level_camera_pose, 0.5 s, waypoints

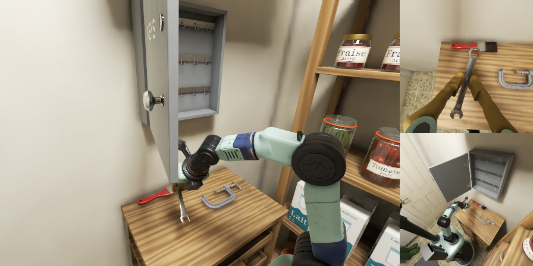R -47 377 489, -36 81 46, 89 16 42, 11. Camera 1519, 2 38 93, 100 -5 0
R488594372464581546589516542011

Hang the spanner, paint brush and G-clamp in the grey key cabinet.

R487573384435542563572510568000
